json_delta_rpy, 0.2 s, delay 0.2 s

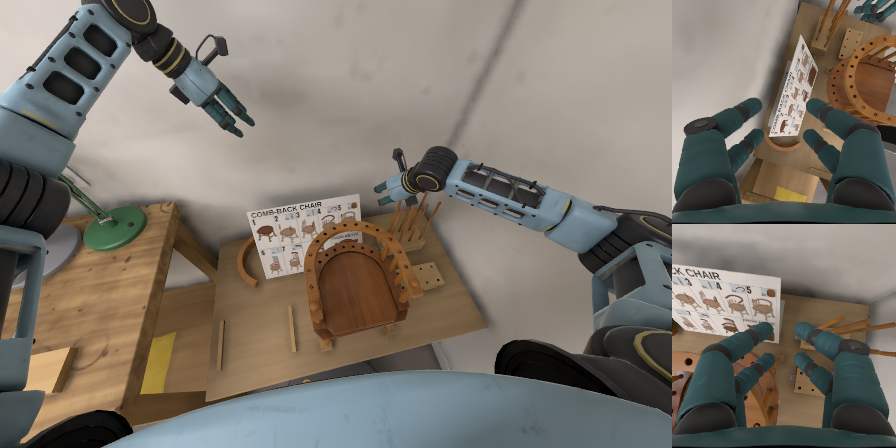R 554 -224 409, 51 13 -85, 23 -97 -2, 20, tips 19 -18 131, 19 18 131, -19 18 131, -19 -18 131. L 646 140 616, 17 -45 -88, -93 -37 0, 42, tips 18 29 131, 19 -29 131, -19 -29 131, -19 29 131. Base. Head -8 54. Camera 127 -11 895, 58 -8 -81, -14 -99 0

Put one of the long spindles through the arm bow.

{"right": {"position": {"x": 8.3, "y": -18.6, "z": -26.1}, "rotation": {"roll": 0.0, "pitch": 0.9, "yaw": -1.5}}}
